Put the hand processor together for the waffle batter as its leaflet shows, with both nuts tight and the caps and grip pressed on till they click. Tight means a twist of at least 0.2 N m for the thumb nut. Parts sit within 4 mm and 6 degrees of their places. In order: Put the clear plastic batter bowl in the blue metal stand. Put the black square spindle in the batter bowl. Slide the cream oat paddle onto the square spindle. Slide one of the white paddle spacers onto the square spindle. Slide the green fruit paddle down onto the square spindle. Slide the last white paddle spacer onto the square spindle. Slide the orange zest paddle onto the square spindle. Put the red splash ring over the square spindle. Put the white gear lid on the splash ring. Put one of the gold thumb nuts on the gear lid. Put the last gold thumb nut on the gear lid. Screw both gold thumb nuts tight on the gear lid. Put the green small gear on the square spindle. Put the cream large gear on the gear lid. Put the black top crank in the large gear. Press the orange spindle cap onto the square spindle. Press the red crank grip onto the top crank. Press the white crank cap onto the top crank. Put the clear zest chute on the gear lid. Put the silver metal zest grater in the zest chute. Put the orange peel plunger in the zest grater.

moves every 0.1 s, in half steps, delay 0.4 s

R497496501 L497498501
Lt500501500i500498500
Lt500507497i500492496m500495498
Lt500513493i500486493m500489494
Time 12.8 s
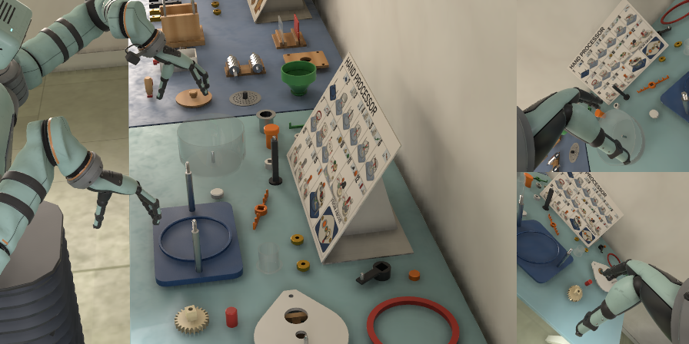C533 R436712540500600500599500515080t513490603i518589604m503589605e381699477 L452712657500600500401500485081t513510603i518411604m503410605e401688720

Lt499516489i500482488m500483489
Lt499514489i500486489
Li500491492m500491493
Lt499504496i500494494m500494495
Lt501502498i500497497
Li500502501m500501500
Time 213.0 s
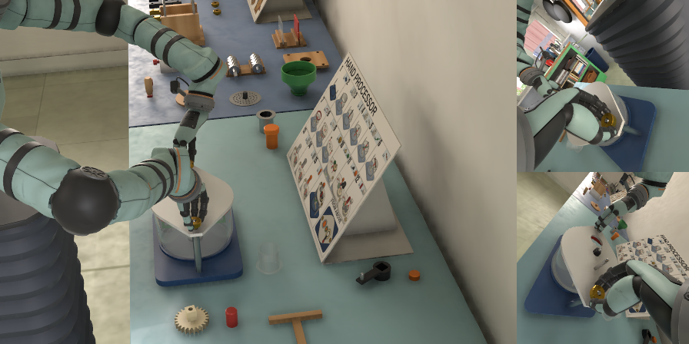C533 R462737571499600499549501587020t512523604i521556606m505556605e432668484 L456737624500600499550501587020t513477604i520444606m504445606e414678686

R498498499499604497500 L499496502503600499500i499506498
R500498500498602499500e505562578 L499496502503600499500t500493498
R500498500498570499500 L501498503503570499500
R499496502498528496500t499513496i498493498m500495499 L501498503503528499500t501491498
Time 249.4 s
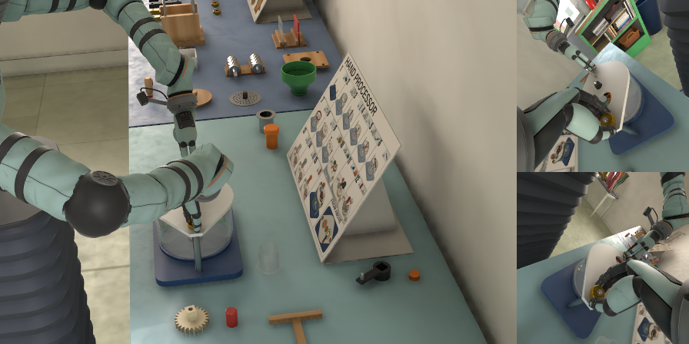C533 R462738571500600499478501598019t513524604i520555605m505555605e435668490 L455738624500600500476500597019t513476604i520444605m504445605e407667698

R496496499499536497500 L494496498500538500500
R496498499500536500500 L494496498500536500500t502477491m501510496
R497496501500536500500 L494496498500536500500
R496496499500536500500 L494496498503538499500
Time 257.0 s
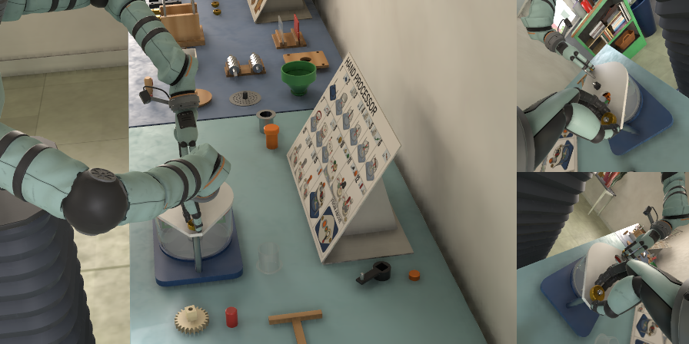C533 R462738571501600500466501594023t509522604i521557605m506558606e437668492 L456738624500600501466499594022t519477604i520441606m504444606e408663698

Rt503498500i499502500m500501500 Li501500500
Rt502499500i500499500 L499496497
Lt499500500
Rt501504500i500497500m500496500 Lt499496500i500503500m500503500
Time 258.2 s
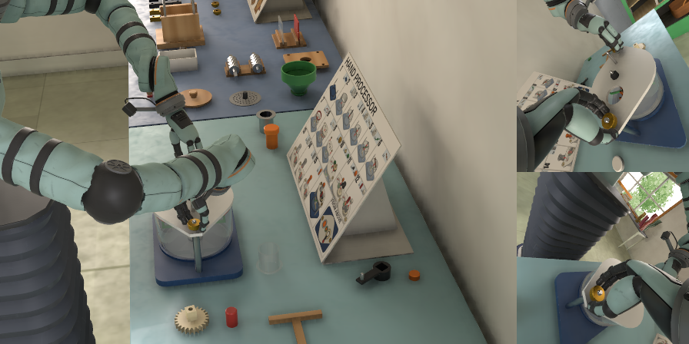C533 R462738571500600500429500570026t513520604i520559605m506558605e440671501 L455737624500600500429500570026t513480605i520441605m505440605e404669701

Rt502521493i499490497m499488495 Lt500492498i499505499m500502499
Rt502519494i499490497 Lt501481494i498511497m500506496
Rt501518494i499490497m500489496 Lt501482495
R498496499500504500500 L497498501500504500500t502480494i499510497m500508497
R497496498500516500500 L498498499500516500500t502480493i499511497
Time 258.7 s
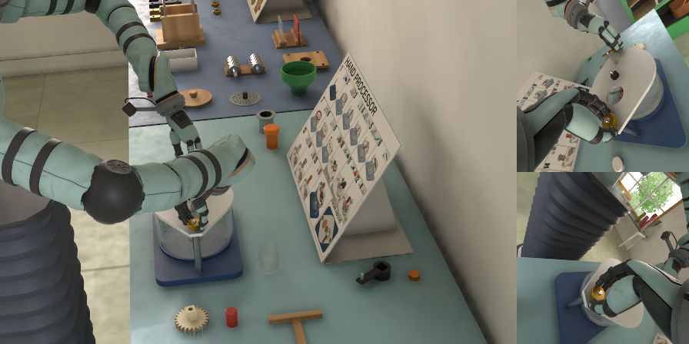C533 R462738571500600500429500570020t513524604i520556605m505556605e440671501 L456737624500600500429500570021t513478604i520444605m505445605e404669701

R497496498500528500500e496490481 L498498499500528500500
R497496498500532500500 L497496498500532500500
R497496498500532500500t503520493 L497496498500532500500t500477492i498513496m500509496
R498496499500534500500t505523492i498489497m499487495 L497498498500534500500t499475490i498515495m500510496
R498496499500534500500t507525490i497488496m499485494 L495498497500534500500t499472488i497517494m500510495
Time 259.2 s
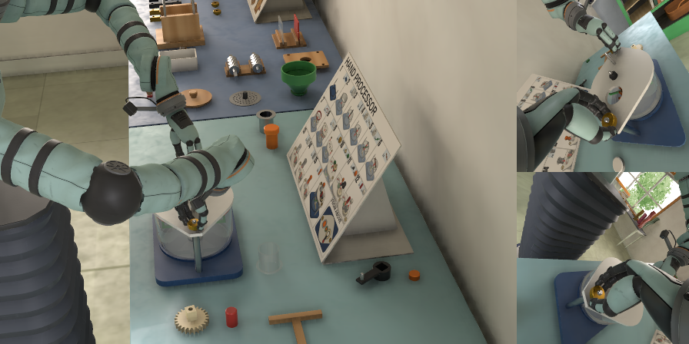C533 R462738571500600500435500576019t512524604i521555605m505556605e439670499 L455738624500600500435500576019t514477604i521444605m505445605e405666700

R498496499500534500500t508526489m499484493 L495496497500534500500
R501496498500534500500t510526489 L495496497502534501500m500509496
R501496498500534500500 L493496496502534501500t497473489
R501496498501534498500 L493496496500536500500
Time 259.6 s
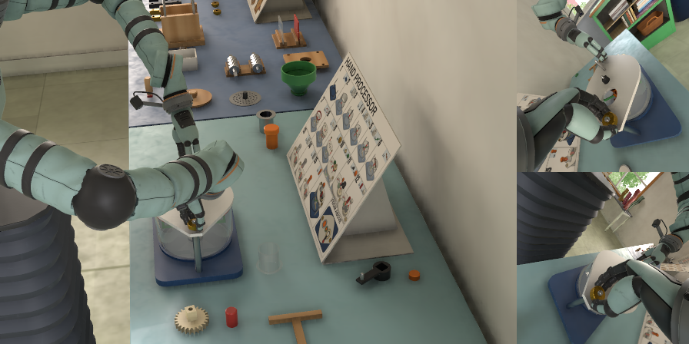C533 R462738571500600500453500588019t509524604i521555605m506556605e438669495 L456738624500600500453500588018t516476604i520443605m505447604e407663699

R501496498499536497500t512526490m497483493 L492496497499536502500t494473489
R501496498498532499500 L491496496499532502500
R499496497500520500500t514525490i497487496 L491496496500520500500
Lt491474489i499519494m500507497
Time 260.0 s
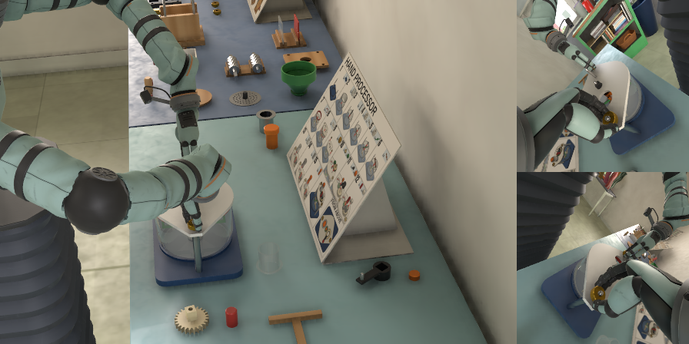C533 R461738571499600500480500598018t507525603i520554605m507557605e436666490 L456738624500600500479500598018t519475604i518442605m505448604e409665697

Rt514525489i497485495m500487494 L491496496500504500500
hold
hold
R494496498500498500500t511518494i498489496m501491496 L489496498502498501500t502483494i500515496m500505498
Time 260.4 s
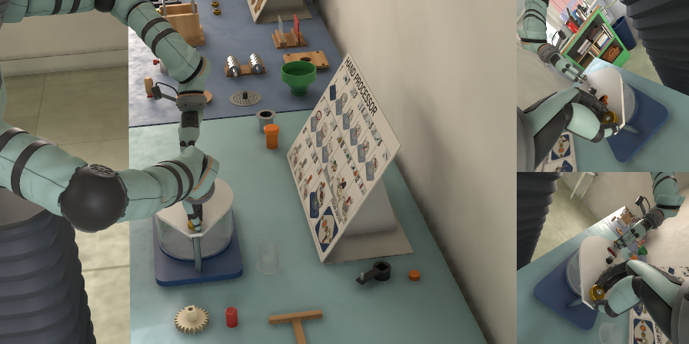C533 R462738571500600500498500600017t507526603i521556605m504554605e435664488 L457738624500600499496501600017t516475604i519442606m505449604e410667696

R494496498498488499500t503505499i499497499m500497499 L488496499502488501500t506500501i500503500m500500499
R494496498498458499500t500499500i499500500m499500500 L488498504503460499500t508509503i499497500m500497501
R494496498500430500500t500498500i499501500m499501500 L488498504503430499500t508510503i499496500m500496501
R496496499500420500500t500498500i500501500m500501500 L487498501502420501500t508509503i499496500m500496501e487486515
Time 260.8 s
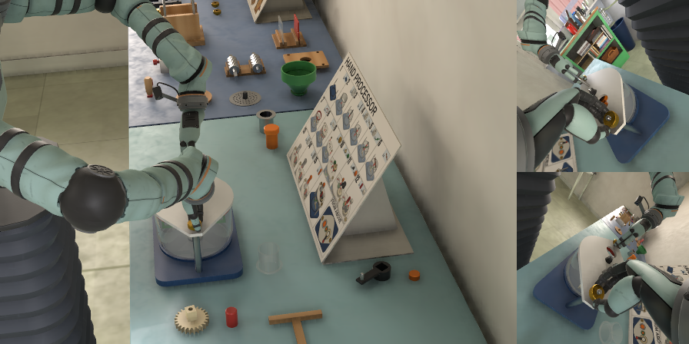C533 R462738571499600500497500600016t508526603i521556605m504554605e435664488 L457738624500600499497501600006t503466601i519444605m505451603e410667695

R496498499500420500500t500498500i500501500m501501500 L489498498499420502500t505505501i500497500m500497500e474530516
R497498501500436500500t500493500i500505500m501505499 L495498497498434499500t504507501i500494500m500494500e472548513
R497496501500468500500t503490501i500506500m501508499 L498498499498466496500t504511500i501494500m500490500
Rt504491501m502507500 L498496499499490497500t504510500i501497499m501489500
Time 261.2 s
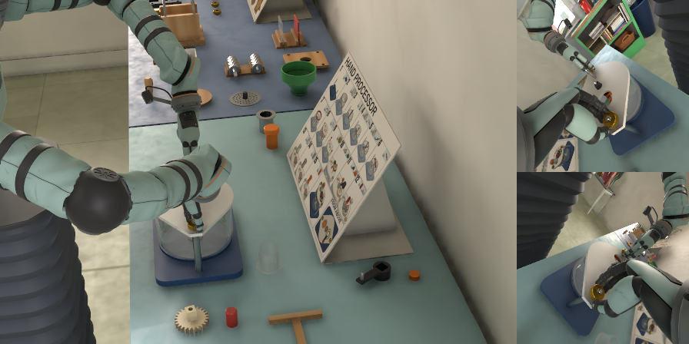C533 R462738571500600500460500592022t508524603i521559605m503557606e438669494 L456738624500600501460499592018t506475603i519441606m504447604e408662699

Rt504496501i499502500m501503500 Lt502505500m501495500
L499498497t500500501i501501500
Rt501501500 Lt500499500
hold
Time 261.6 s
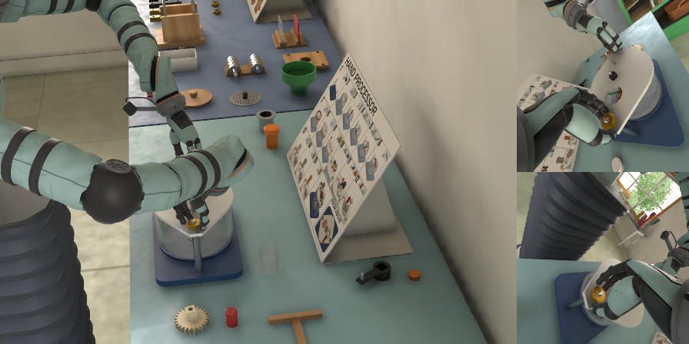C533 R461737571500600500430500571035t509516604i521564605m504564605e440670501 L455738624500600500430500571035t512484604i519435606m504438605e404668700

L499498502
Lm500501501
R498498499 L498498499
hold
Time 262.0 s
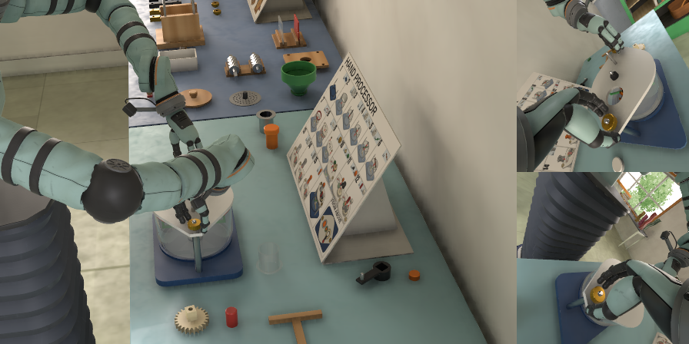C533 R462737571500600500430500571038t512514605i520565605m505565605e440670501 L456738624500600500429500571039t513486604i520435605m505435605e404669700

R498498499500498500500
Rt500502500i500498500m500498500 Lt500499501i500503500m500503500
Rt500505500i500495500m500496500 Lt500496501i500505500m500506500
Ri500495500m500496500 Lt500495500i500505500
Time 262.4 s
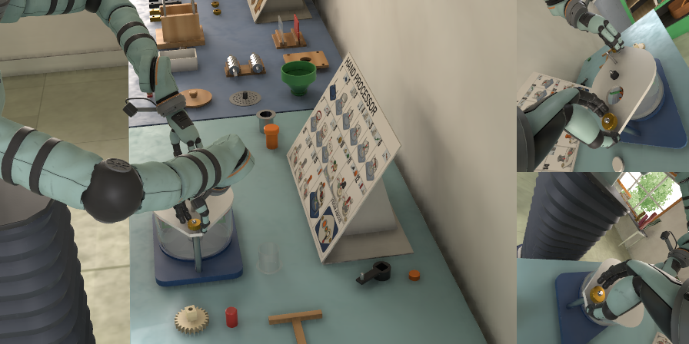C533 R462737571500600500430500571038t512514604i520565605m505565605e440670501 L456738624500600500429500571038t513486604i520435605m505435606e404669700

Rt500505500i500495500m500496500 Lt500494500i500506500m500506500
Rt500504500i500495500m500496500 Lt500495500i500506500m500506500
Rt500504500i500495500m500496500 Lt500495500i500506500m500506500
Rt500504500i500494500m500496500 Lt499500500i500506500m500506500
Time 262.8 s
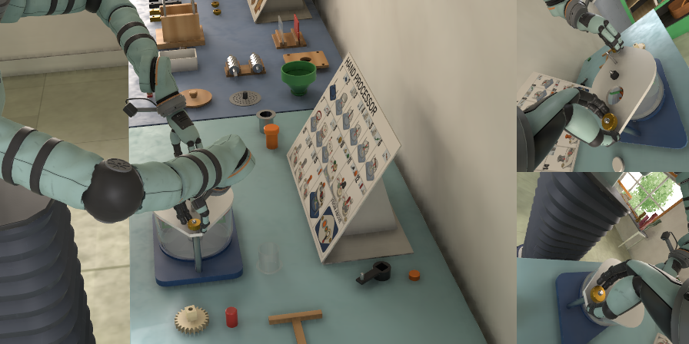C533 R462737571500600500429500571031t512517604i520561605m505562605e440670501 L456738624500600500429500571031t513483605i520440605m505440606e404669700

Rt500504500i500499500m500501500 Lt500495499i499503499m500503499
Rt500503499i500497499m500498499 Lt501484495i498508497m500507496
Rt501514495i499491497m500493497 Lt503473490i498513495m499511494
Rt503524491i498485495m500487495 Lt503470488i498515495m499513493
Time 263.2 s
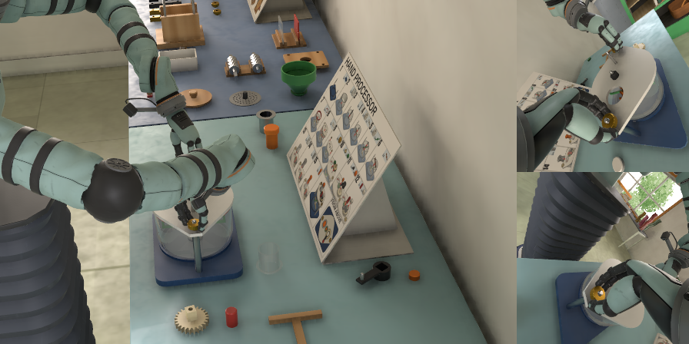C533 R462737571500600500429500571023t512522605i520557606m505559605e440670501 L456738624500600500429500571021t513480605i520445606m505447606e404669700

Rt503527489i498484495m500486495 Li498516495m499513494
R498496499500502500500 L498496499500502500500m500513494
R498496499500514500500i497485495 L497496498500514500500
R498498499501528498500 L494496498500528500500i496516494
R498498499501536498500 L494496498500534500500
R500496500500536500500e493490478 L494496498500536500500
R500496500500536500500 L494496498500538500500
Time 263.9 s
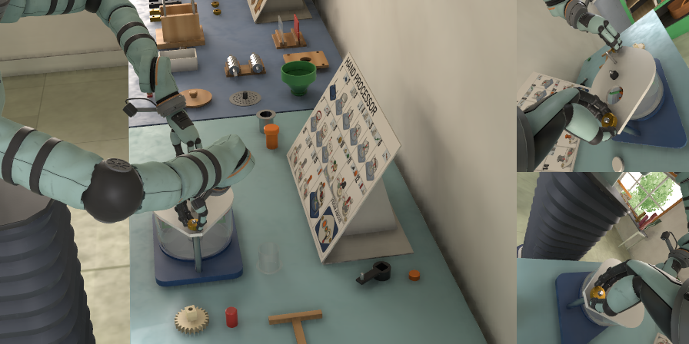C533 R462738571500600500431500572018t513524604i521554605m506557605e440670500 L456738624500600500431500572018t513477604i522446606m505448605e405668700

R500498500501538498500 L494496498500538500500
R502498501501538498500t508526490m498485494 L494496498502538501500t497472489
R503496502500538500500 L494496498502538501500
R503496502500538500500t512526490 L492496497499538502500
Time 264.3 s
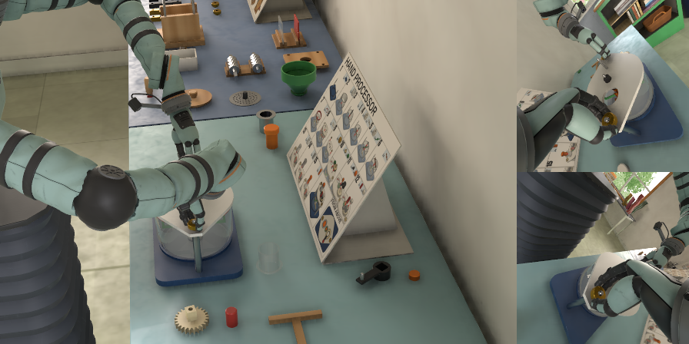C533 R461738571500600500448500586018t510525604i521554605m506557605e438669496 L456738624500600500448500585018t516477604i520445606m505448605e407663699

R502496501498538499500 L491496499499538502500t494473489i498519493m500510495
R500496500499526497500 L489496498500526500500
R500496500501510498500t514526489i496485494
Lt492473489m500508496
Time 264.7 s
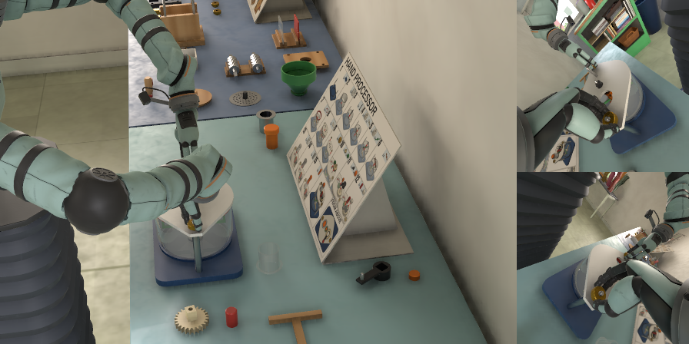C533 R461738571500600500477500597017t507525603i521554605m504557605e436666490 L456738624500600501477500597017t519476604i519443606m505450604e410664697

hold
Rt513522492i497488496m500489496 Lt495478492i499517495m500507497
Rt505509498i499495499m500496499 Lt497492498i500506499m500503499
Rt500499500i500501500m500501500 Lt500501500i500499500m501500500
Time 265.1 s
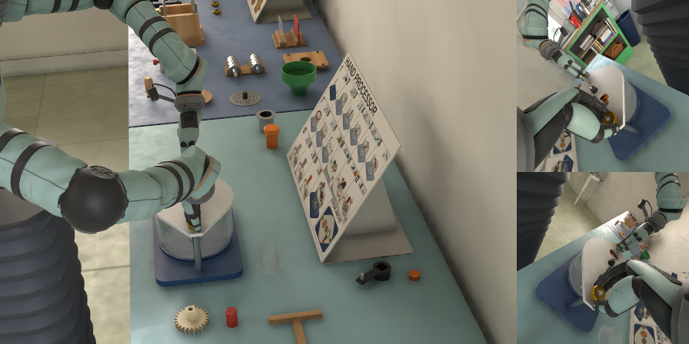C533 R461738571500600500490500600017t506525603i521554605m504556605e436665489 L456738624501600500490500599017t519476604i518443606m505450604e410665696

Rt500499500i499501500m500501500 Lt500501500i500499500m501499500
Rt501498500i499502500m500502500 Lt500502500i500498500m501498500
Rt501498500i499501500m500502500 Lt499502500i500498500m500497500
Rt501494500i500505500m500505500 Lt499505500i500496500m500493500
Rt503491500i499509499m500508500 Lt496508500i500493499m501486500
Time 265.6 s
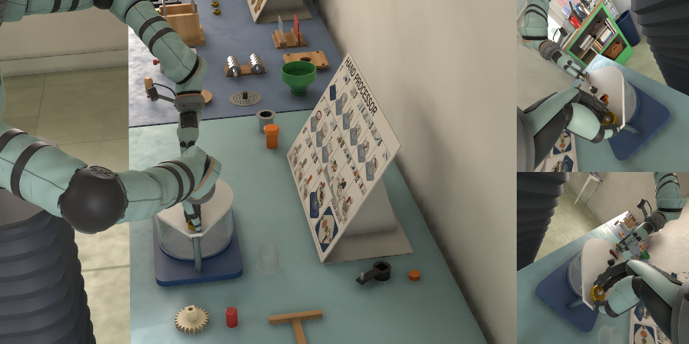C533 R462738571500600500491500600020t505524603i522556606m504557605e436665489 L456738624501600500490500600020t519478604i518441606m504449605e410665696

Rt505493501m501505500 Lt495506500i501496499m502486499
Ri499504500m501502500 Lm501493500
Rt503498501i499500500 Lt497501500m500499500
Lm500502501
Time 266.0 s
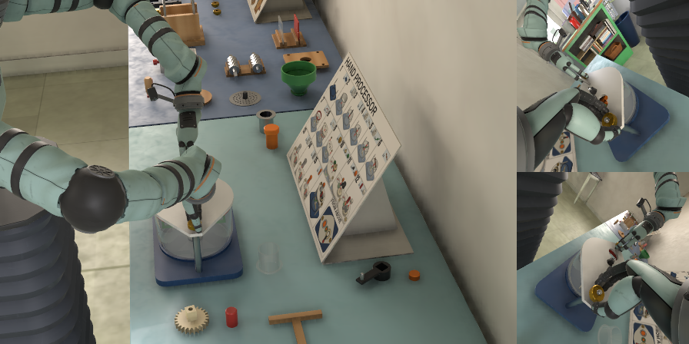C533 R462737571500600500491500600031t507518604i522561606m504563605e436665489 L455737624500600500491500600031t518483604i518437606m504441605e410665696

R498496499t501500500 L497494501i501501500
R496482499 L497480501
R496466499 L498466499
R498456499t501500500 L497456498e502474504
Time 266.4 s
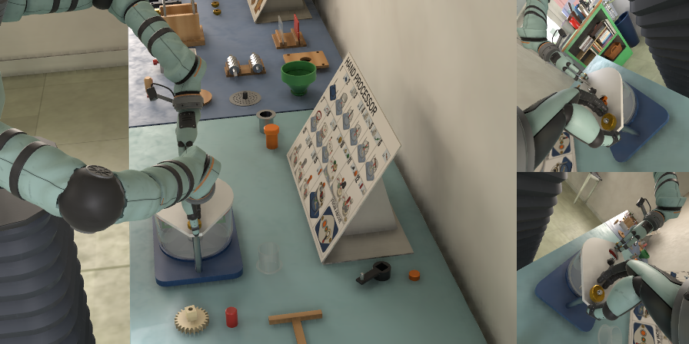C533 R462738571500600500491500600038t511514605i520565605m505565605e436665489 L455738624500600500491500600039t514486604i519435605m505434605e410665696

R498454499 L496456499e502470504
R497470501 L499470502
R497488501
L498496499
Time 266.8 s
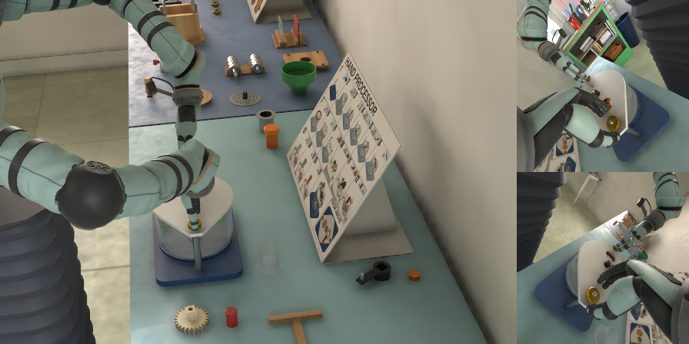C533 R462732571500600500491500600038t512514604i520565605m505565605e436661488 L455732624500600500491500600038t513486604i520436605m505435605e410661697

hold
R499498497t500498500i500502500m500502500 L497494501
R508498484500510500500t500492500i500508500m500508500 L497474501
R520496467500520500500t500490500i500510500m500510500e489486481 L498452499
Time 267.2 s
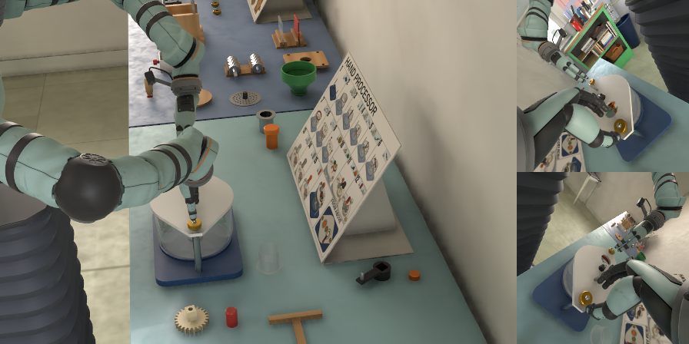C533 R462728571500600500491500600038t513514605i520565605m505565605e436659487 L455728624500600500491500600038t513486604i520436605m505435605e410658698

R534498443500528500500m500507500 L498442499
R547500420500536500500t500496500 L497444498
R558502404500538500500 L498466499
R564506394500540500500 L497488498
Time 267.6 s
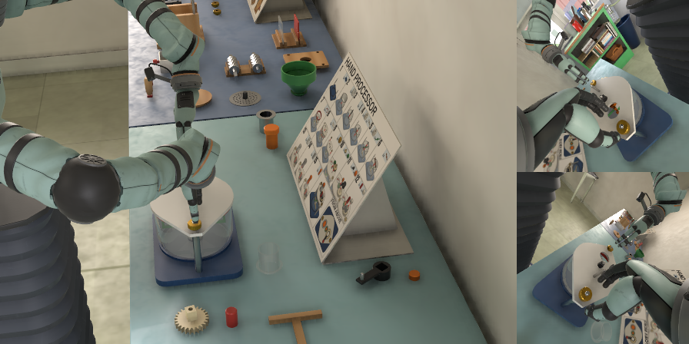C533 R464728568500600500499500600051t513508605i520571605m505571605e434658485 L455723624500600500491500600038t513486604i520436605m505435605e410655698

R567512393498540499500
R565518397498540499500e482504480
R557526408499538497500e490510491 L499498502
R547536423499534497500
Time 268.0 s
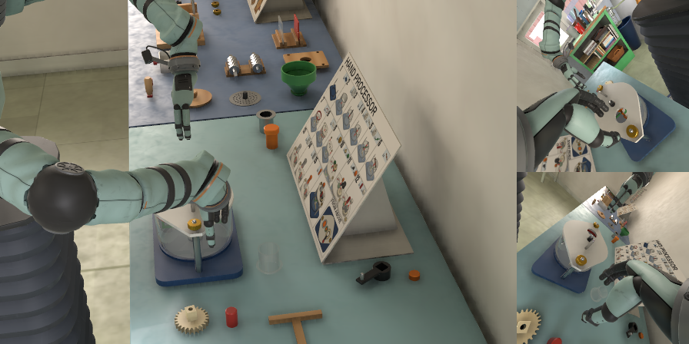C533 R477729547499600500527500596058t512504605i520575605m505574605e427656476 L455716624500600500491500600038t513486604i520436605m505435605e409651699

R531538451498524499500
R514538476498514499500
R503522492
R500506500
